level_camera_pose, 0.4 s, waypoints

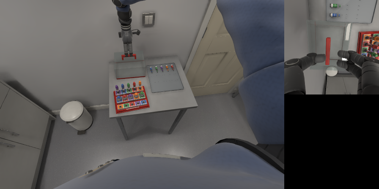R -96 633 757, 0 100 -1, 11 -1 -99, 30, tips 0 -27 159, 15 25 160, -15 26 160. Base. Head -8 57. Camera 1678, 0 84 54, 100 0 0
R476658439500600499511499401030t500500500i500500500m500500500 B500500500 E500500

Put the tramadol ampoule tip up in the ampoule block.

R475662443500600500511500401030 E500499
